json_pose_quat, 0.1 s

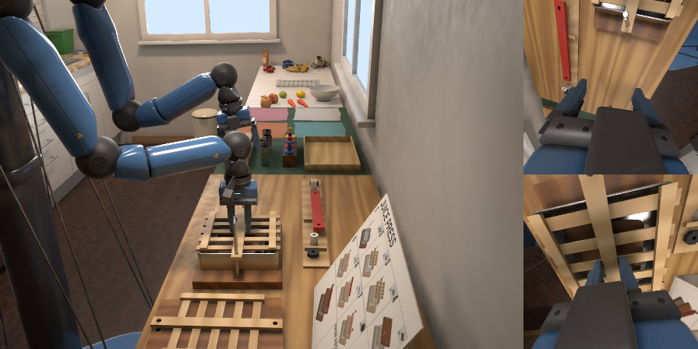R 491 -59 99, 0 0 -100, 100 -1 0, 31. L 486 175 228, 19 0 -98, -98 1 -19, 84. Base. Camera 593 -1132 709, -4 92 -40, 100 3 -3
{"right": {"position": [0.491, -0.059, 0.099], "rotation": [0.000, 0.709, 0.705, -0.001], "gripper": 0.031}, "left": {"position": [0.486, 0.175, 0.228], "rotation": [0.066, -0.701, 0.707, -0.068], "gripper": 0.084}, "base": [0.000, 0.000, 0.000]}

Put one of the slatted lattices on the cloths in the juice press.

{"right": {"position": [0.491, -0.060, 0.099], "rotation": [0.001, 0.709, 0.705, -0.001], "gripper": 0.040}}
